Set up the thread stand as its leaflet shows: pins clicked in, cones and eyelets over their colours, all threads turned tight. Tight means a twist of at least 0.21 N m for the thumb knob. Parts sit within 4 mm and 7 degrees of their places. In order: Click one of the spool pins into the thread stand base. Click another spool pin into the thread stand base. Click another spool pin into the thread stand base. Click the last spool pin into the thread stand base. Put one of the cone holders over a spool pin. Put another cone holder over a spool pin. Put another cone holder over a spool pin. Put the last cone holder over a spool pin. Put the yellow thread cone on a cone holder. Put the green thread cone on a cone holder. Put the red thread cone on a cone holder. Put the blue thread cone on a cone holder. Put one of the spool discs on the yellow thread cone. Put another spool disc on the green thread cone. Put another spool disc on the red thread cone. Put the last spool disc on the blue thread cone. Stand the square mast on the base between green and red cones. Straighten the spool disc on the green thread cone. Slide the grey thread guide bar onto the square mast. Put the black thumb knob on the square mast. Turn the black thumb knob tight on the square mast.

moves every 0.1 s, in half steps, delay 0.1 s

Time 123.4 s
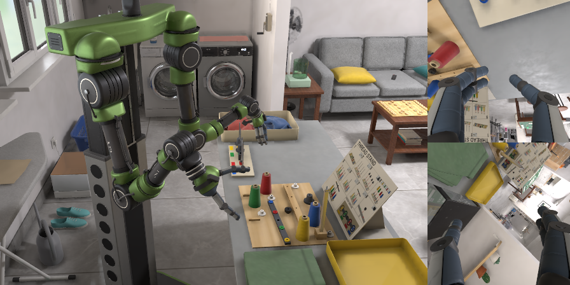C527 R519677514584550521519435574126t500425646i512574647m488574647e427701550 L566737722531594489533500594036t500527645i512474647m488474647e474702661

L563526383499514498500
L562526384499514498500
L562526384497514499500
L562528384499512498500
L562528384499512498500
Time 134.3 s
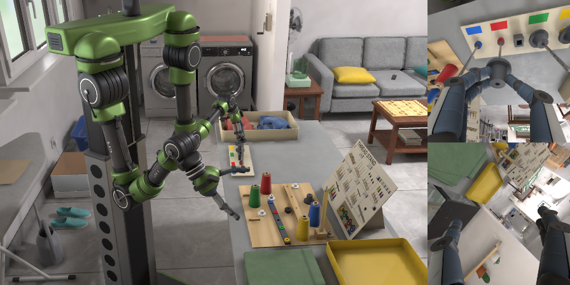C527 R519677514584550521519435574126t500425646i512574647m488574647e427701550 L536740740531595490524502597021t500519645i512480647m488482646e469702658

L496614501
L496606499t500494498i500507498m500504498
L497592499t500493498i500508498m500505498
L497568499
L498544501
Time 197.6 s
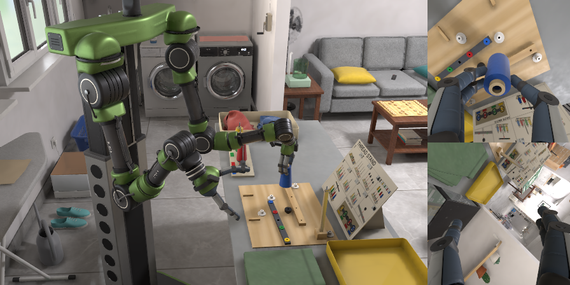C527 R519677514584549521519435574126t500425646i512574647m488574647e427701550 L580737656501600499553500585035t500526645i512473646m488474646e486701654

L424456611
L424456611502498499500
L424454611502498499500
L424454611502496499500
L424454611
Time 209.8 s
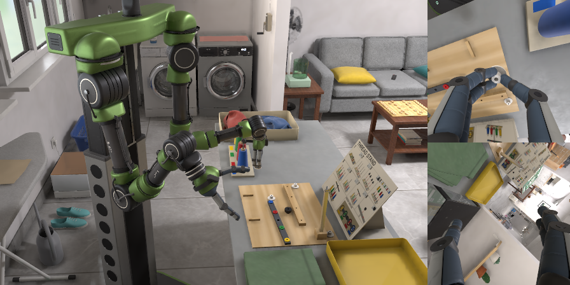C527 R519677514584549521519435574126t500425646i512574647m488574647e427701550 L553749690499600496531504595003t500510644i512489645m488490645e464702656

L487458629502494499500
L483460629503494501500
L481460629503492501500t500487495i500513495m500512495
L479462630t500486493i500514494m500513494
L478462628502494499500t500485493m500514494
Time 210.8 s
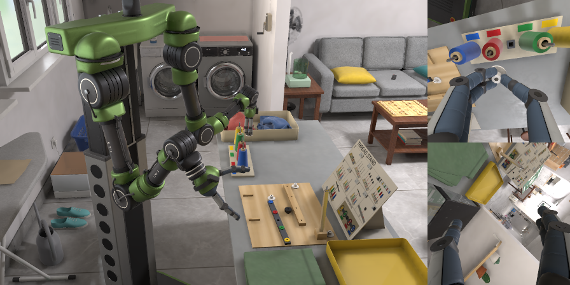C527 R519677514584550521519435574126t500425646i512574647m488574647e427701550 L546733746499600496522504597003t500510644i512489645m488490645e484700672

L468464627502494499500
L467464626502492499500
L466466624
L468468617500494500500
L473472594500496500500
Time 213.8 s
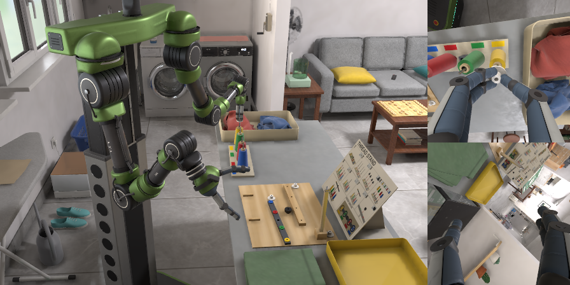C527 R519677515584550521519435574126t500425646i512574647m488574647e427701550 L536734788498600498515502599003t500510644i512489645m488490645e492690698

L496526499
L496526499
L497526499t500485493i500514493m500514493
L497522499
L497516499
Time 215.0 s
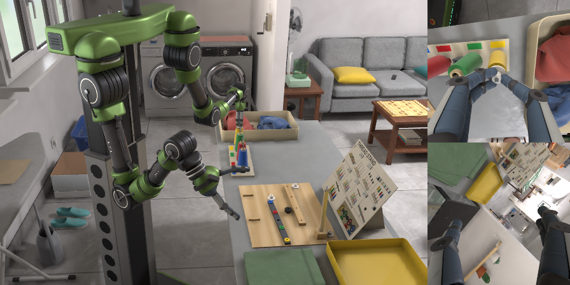C527 R519677515584550521519435574126t500425646i512574647m488574647e427701550 L536742788499600499515502599005t500511644i512488645m488489646e491690697

Lt500503500i500497500m500497500
Lt500504500i500496500m500496500
Lt500508500i500493500m500492500
Lt500507501i500495501m500493501
Lm500493501
Lm500495501
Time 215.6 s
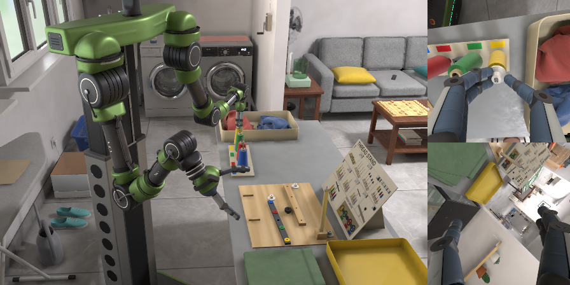C527 R519677515584550521519435574126t500425646i512574647m488574647e427701550 L536742788499600499515502599019t500519644i512482646m488483646e491690697

Li500499501m500495501
hold
Lm500498501
Li500499500
Lm500502500
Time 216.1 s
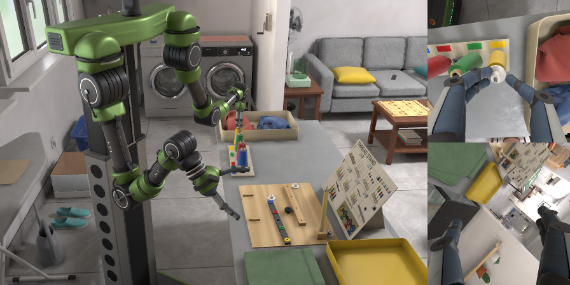C527 R519677515584550521519435574126t500425646i512574647m488574647e427701550 L536742788499600498515502599024t500520645i512481647m488477647e491690697

Lm500503499
L497496499t500501501i500498501
L497482499
L499464496t500501500i500497501m500501500
L502436482i500499500
L507420459i500500499
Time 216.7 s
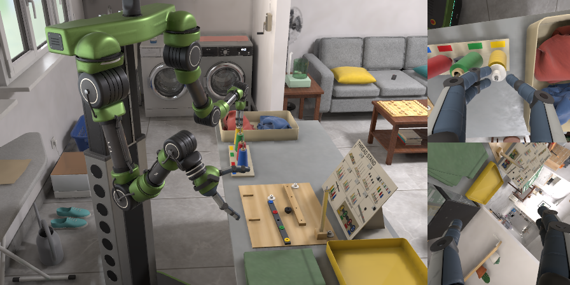C527 R519677515584550521519435574126t500425646i512574647m488574647e427701550 L536740788499600499515502599025t500521646i512479647m488479646e491690697

L516434423500498500500
L522462393i500501500
L529496374498498501500
L530514371498498501500
L530526371497498499500
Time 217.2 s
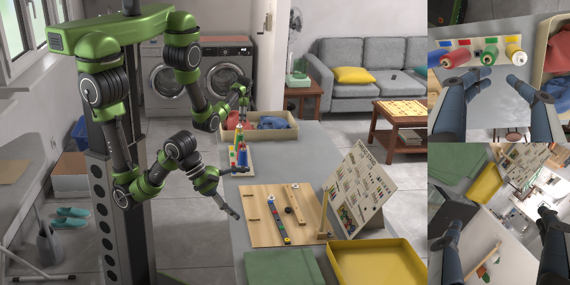C527 R519677514584550521519435574126t500425646i512574647m488574647e427701550 L541729772499600499514501599025t500522645i512479647m488480646e490695687

L528532372497496499500
L528534372
L529536374
L529536374498498501500
L529538374
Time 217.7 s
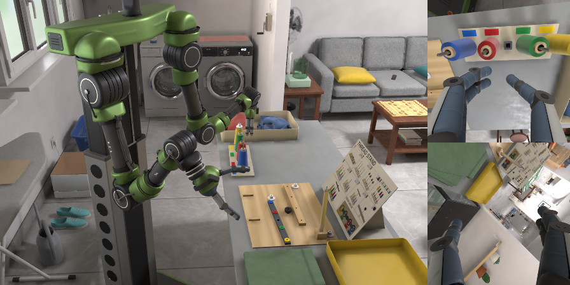C527 R519677515584550521519435574126t500425646i512574647m488574647e427701550 L547736744499600498512502599025t500522645i512480647m488480646e484700671

L529540374497498499500
L529538374499498498500
L529538374497496499500
L529540374
L529540376
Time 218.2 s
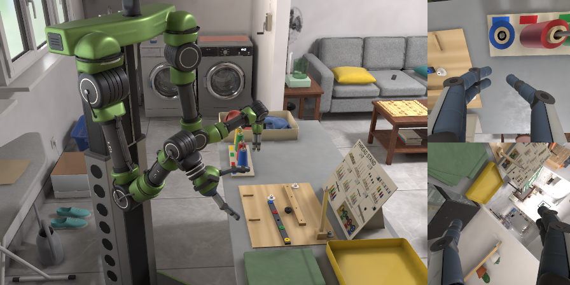C527 R519677514584550521519435574126t500425646i512574647m488574647e427701550 L554744716499600498510502599025t500522645i512480647m488480646e477702661

L529540376499498498500
L529540374
L529542374497498499500
L529540376497498499500
L530542378497496499500
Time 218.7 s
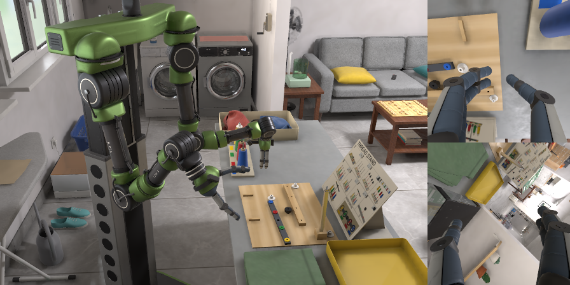C527 R519677514584550521519435574126t500425646i512574647m488574647e427701550 L561753689499600498509502600025t500522645i512480647m488480646e474702658

L527546381
L526550390
L519548419
L510542450
L503526478
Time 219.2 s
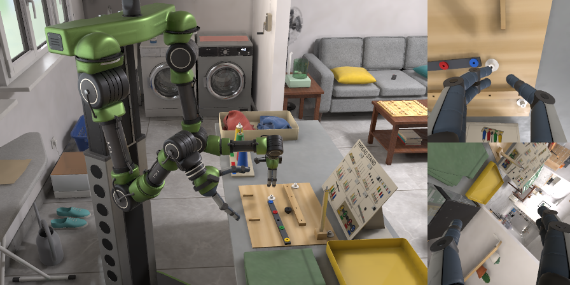C527 R519677514584550521519435574126t500425646i512574647m488574647e427701550 L567764664500600497507503600025t500522645i512480647m488480646e480702656

hold
hold
L498500501
hold
hold
hold
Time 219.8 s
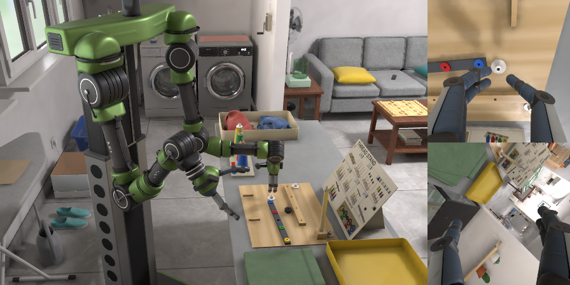C527 R519677514584550521519435574126t500425646i512574647m488574647e427701550 L567767661500600497507503600025t500522645i512480647m488480646e481702655

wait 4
L499500503
hold
hold
hold
L498510501
L498522501
L497538499
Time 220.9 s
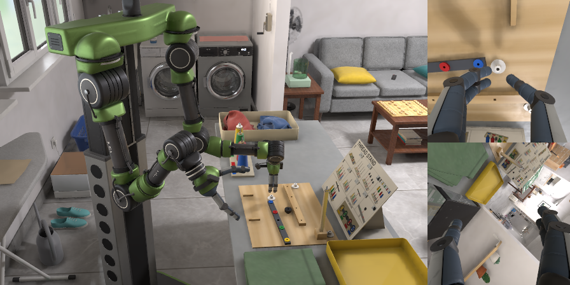C527 R519677514584550521519435574126t500425646i512574647m488574647e427701550 L567768661500600497507503600025t500522645i512480647m488480646e481702655

L497546499
L498544501
L498532501
L498518501
hold
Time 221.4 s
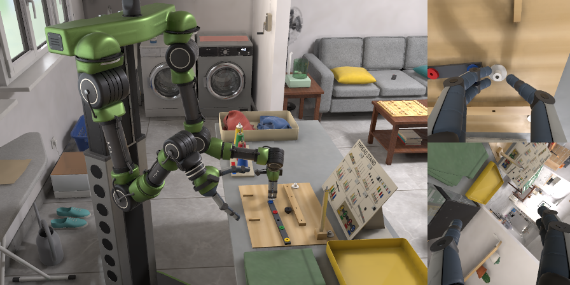C527 R519677514584550521519435574126t500425646i512574647m488574647e427701550 L567777661500600497507503600025t500522645i512480647m488480646e482701655

hold
hold
Lt500496500i500505500m500504500
Lt500495500m500505500
Lt500495500i500506500m500505500
Lt500495500i500506500m500505500
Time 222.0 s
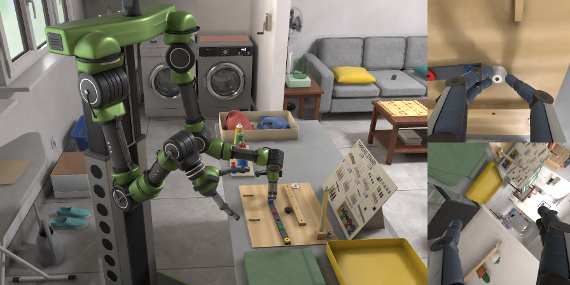C527 R519677514584550521519435574126t500425646i512574647m488574647e427701550 L567778661500600497507503600019t500519645i512483647m488482647e482701655

Lt500495500m500505500
Lt500495498i500504498m500504499
Lt500490496i500508497m500507497
Lt500493497i500505498m500505498
Lt500494498i500505498m500506498
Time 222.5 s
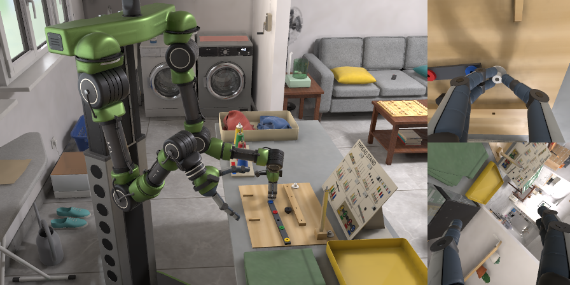C527 R519677514584550521519435574126t500425646i512574647m488574647e427701550 L567778661500600497507503600006t500512644i512490646m488488646e482701655

Lt500494498i500505498m500506498
Lt500493498i500506498m500507498
Lt500492497i500507498
Lt500491496m500508497
Lt500490496i500508497m500509497
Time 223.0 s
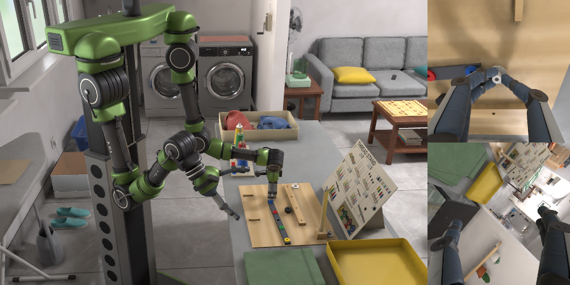C527 R519677514584550521519435574126t500425646i512574647m488574647e427701550 L567778661500600497507503600004t500511644i512490646m488489646e482701655

L498496501t500489495i500509496m500510496
L499482503i500510496
L496464508t500488495m500511496
L491442535t500489495i500509496m500510496
L484426565500498500500t500490496
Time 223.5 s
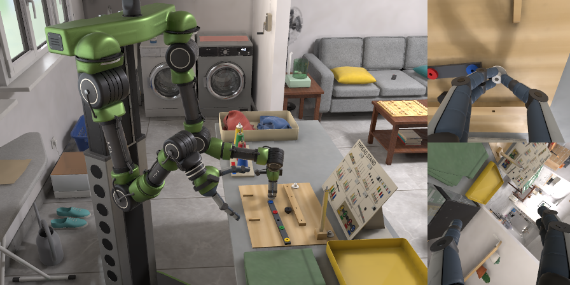C527 R519677514584550521519435574126t500425646i512574647m488574647e427701550 L567775662500600497507503600003t500511644i512491646m488489646e482701655

L477424594i500508497m500509496
L474428610t500491496
L471434620500500500500
L472438622t500491497m500508497
L470440622i500507497
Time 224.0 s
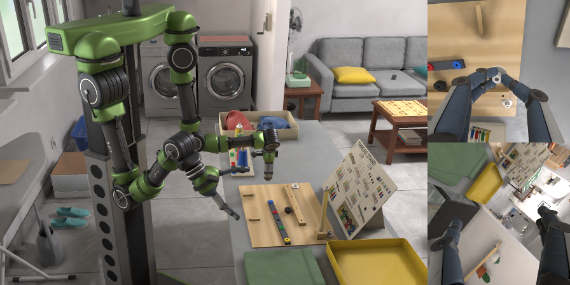C527 R519677514584549521519435574126t500425646i512574647m488574647e427701550 L563760680500600496506504600004t500511644i512491646m488489646e476702657

L470440620t500492497
L466442622m500507498
L466442622t500494498i500505498m500506498
L464442622t500495498i500504498m500505498
L461444621t500496499i500503499m500504498
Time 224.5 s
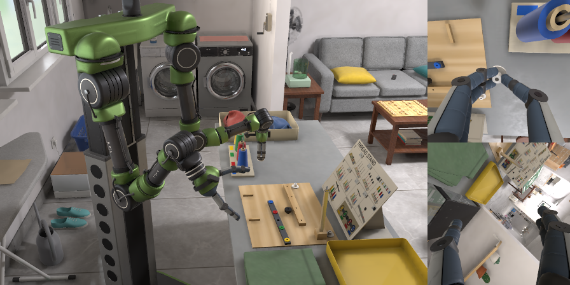C527 R519677514584549521519435574126t500425646i512574647m488574647e427701550 L557747707500600496507504600004t500511645i512491646m488489646e476702660

L459444622t500497499i500503499m500503498
L457446621
L457446621t500497499i500502499m500503499
L455448621t500496498i500503499m500504499
L452450620t500495497i500504498m500505498
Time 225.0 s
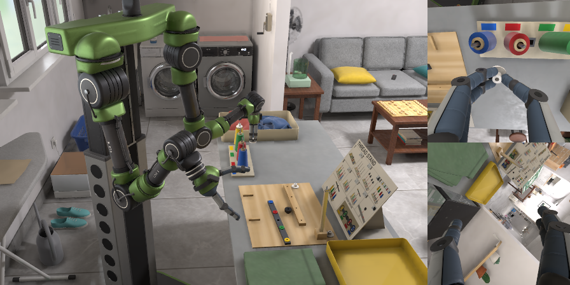C527 R519677514584550521519435574126t500425646i512574647m488574647e427701550 L549736733500600496507504600005t500512645i512490646m488488646e482701667

L451452621t500495498i500505498m500506498
L450452619t500493498i500506498m500507498
L452454612t500489495i500509496m500510496
L461462590t500487494i500511496m500511495
L471472563t500489495i500509496m500509496
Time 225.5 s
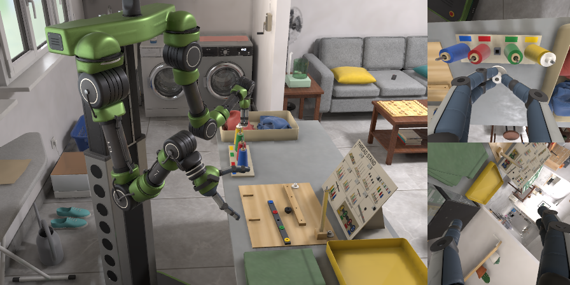C527 R519677515584550521519435574126t500425646i512574647m488574647e427701550 L539726760500600496507504600004t500511645i512491646m488489646e487697680

L484484533t500491497i500508497m500508497
L492490513t500492497i500507497
Lm500507497
Lt500493497i500506498m500506498
Lt500494498i500505498
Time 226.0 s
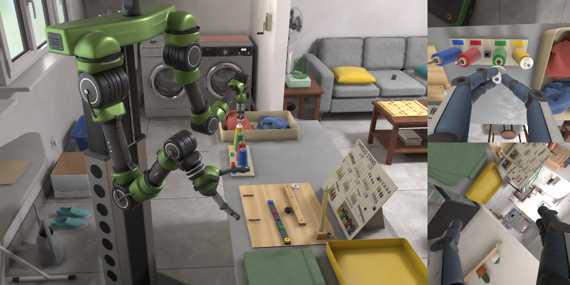C527 R519677515584550521519435574126t500425646i512574647m488574647e427701550 L536722768500600496507504600004t500511645i512491646m488489646e489695686

Lt500495498i500504498m500505498
Lm500505498
Lt500496499i500504499m500504499
Lm500504498
Lt500495498m500505498
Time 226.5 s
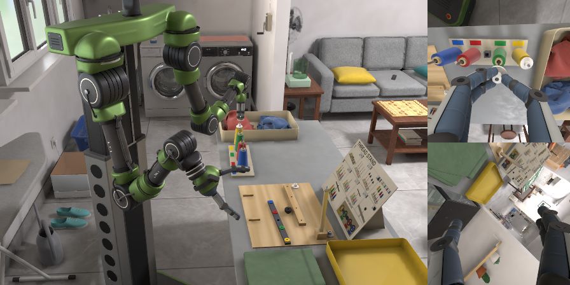C527 R519677515584550521519435574126t500425646i512574647m488574647e427701550 L536722768500600496507504600005t500512645i512490646m488489646e488695686

L495498498t500496499i500503499m500504499
Lt500498499i500502499m500502499
Lt500499499i500501499
Lm500501499
Li500501500
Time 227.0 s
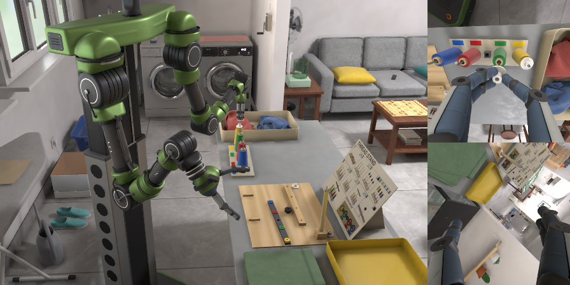C527 R519677515584550521519435574126t500425646i512574647m488574647e427701550 L536722768500600496507504600006t500512645i512490646m488489646e488695686

Lt500495499i500503499m500504499
Lt500491496i500507497m500508497
Lt500490496i500508497m500509497
Lt500492497i500507497m500507497
Lt500494498i500506498
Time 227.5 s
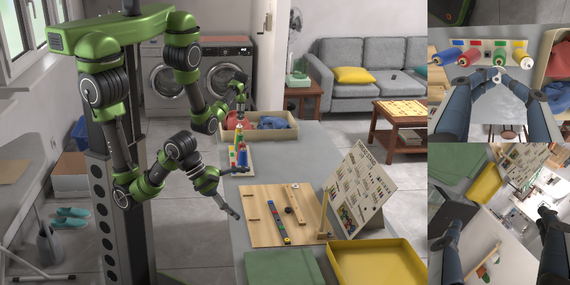C527 R519677515584550521519435574126t500425646i512574647m488574647e427701550 L536722768500600496507504600004t500511644i512490646m488489646e488695686

Li500505498m500506498
Lt500495498m500505498
L498506501i500504498m500504498
L500522500t500496499i500504499
L500540500i500503499m500504499
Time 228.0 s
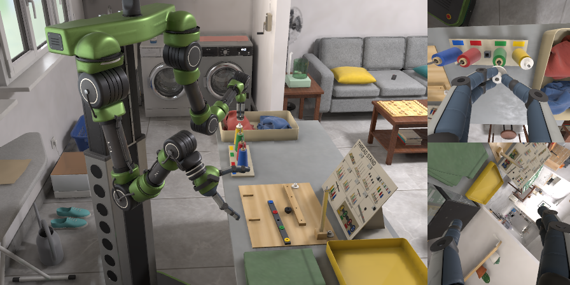C527 R519677515584550521519435574126t500425646i512574647m488574647e427701550 L536722768500600496506504600004t500512645i512490646m488489646e488695686

L500554500t500495498i500504498
L498556501
L498546501t500496499i500503499
L498536501t500497499m500504498
L498528501
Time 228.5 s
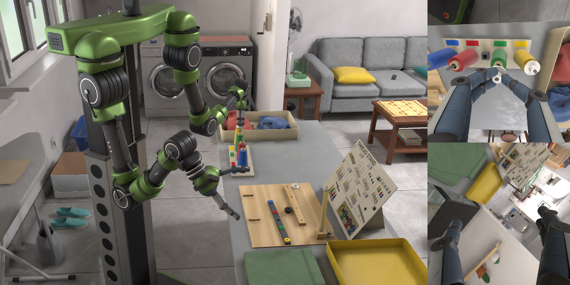C527 R519677515584550521519435574126t500425646i512574647m488574647e427701550 L536733768500600496507504600005t500512645i512490646m488489646e487696684

L497526499t500498499i500502499m500503499
L497526499m500502499
L497526499
L497524499t500496499i500503499m500503499
L497518499t500495498i500504499m500504499
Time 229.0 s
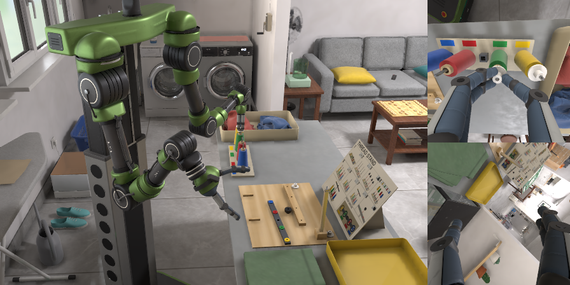C527 R519677515584550521519435574126t500425646i512574647m488574647e427701550 L536739768500600496506504600006t500512645i512490646m488489646e486697683

Lt500494497m500505498
Lt500495498
hold
Li500505498
hold
Lt500498499i500502499m500502499
Lt500499500i500499500m500500501
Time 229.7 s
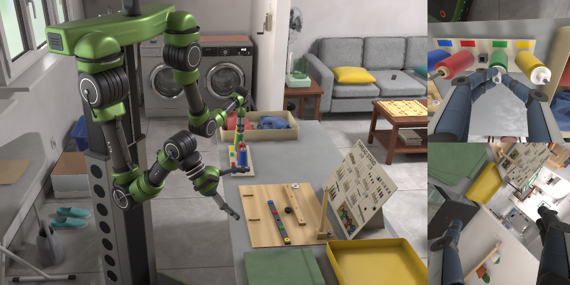C527 R519677515584550521519435574126t500425646i512574647m488574647e427701550 L536742768500600496507504600005t500512645i512490646m488489646e486697682

Lt500501500i500498500m500498500
Lt500503500i500497500m500497500
Lt500504500i500496500m500496499
Lt500508500i500492500m500493500
hold
hold
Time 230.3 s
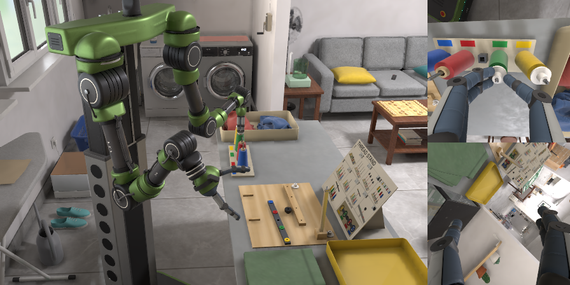C527 R519677515584550521519435574126t500425646i512574647m488574647e427701550 L536742768500600496507504600018t500518645i512483646m488483646e486697682

L496498499
hold
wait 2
L498482501i500499500
L499464498
L509438484
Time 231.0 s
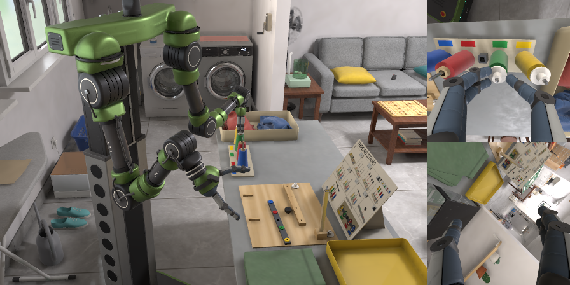C527 R519677515584550521519435574126t500425646i512574647m488574647e427701550 L536740768500600496506504600024t500521645i512480646m488480646e486697682

L524428464
L546446438500498500500
L564478415
L574510401498496501500
L577526397
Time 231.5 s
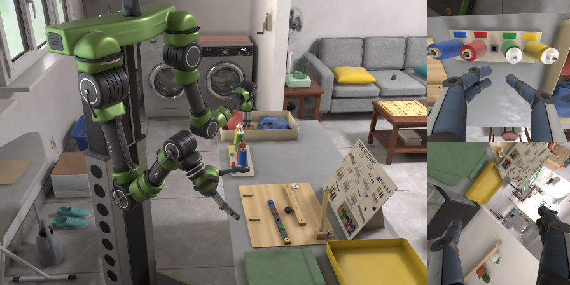C527 R519677515584550521519435574126t500425646i512574647m488574647e427701550 L545731757500600497506503600024t500521645i512479646m488480646e488697680

L576536400500496500500
L574542401
L574544403
L574544401499498498500
L574544401497496499500
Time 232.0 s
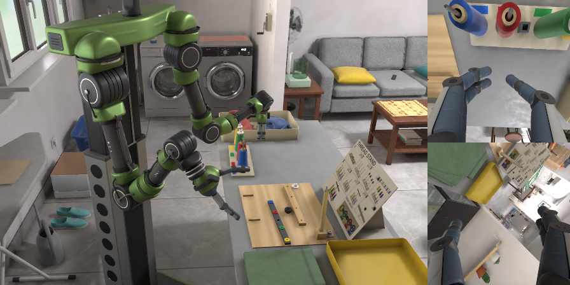C527 R519677515584550521519435574126t500425646i512574647m488574647e427701550 L562739735500600497503503600024t500521645i512479646m488480646e491698673

L576544400
L576544402
L576544402500498500500
L574544403500496500500
L574544403
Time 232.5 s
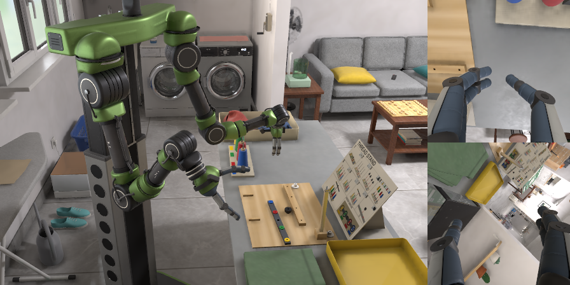C527 R519677515584550521519435574126t500425646i512574647m488574647e427701550 L579749714500600496501504600024t500521645i512479646m488480646e497697668

L574544403499496498500
L574546403
L569550406499498498500
L564554415499498498500
L544552438
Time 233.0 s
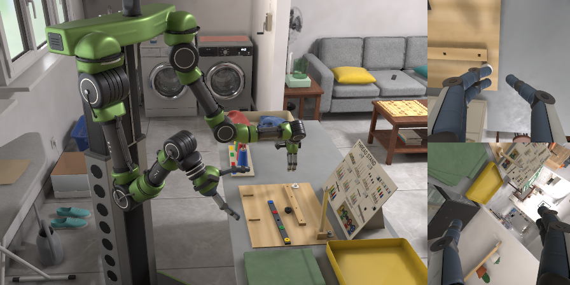C527 R519677514584550521519435574126t500425646i512574647m488574647e427701550 L595760693500600497499503600024t500521645i512479646m488480646e509693664

L526544464
L509526484
hold
hold
hold
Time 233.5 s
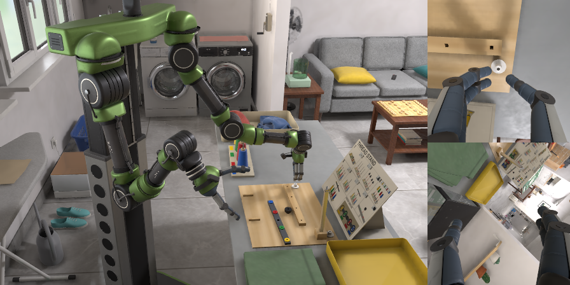C527 R519677515584550521519435574126t500425646i512574647m488574647e427701551 L600768686500600496498504600024t500521645i512479646m488480646e517689662

hold
hold
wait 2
L496510499
L496524499
L496538499
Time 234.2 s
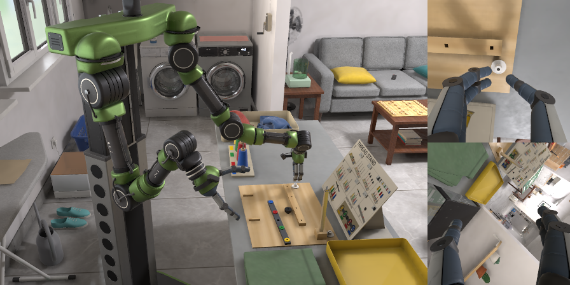C527 R519677514584550521519435574126t500425646i512574647m488574647e427701551 L600768686500600496498504600024t500521645i512479646m488480646e517689662

L498546501
L498542501
L498532501
L497516499
hold
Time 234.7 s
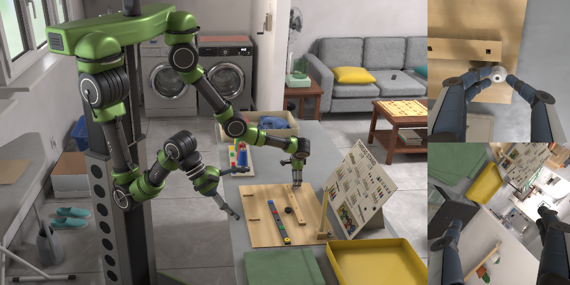C527 R519677515584550521519435574126t500425646i512574647m488574647e427701551 L600777686500600496498504600024t500521645i512479646m488480646e521686662

hold
hold
Lt500493500i500504500m500504500
Lt500491500
Lt500497500i500504500m500504500
Lt500497500i500504500m500505500
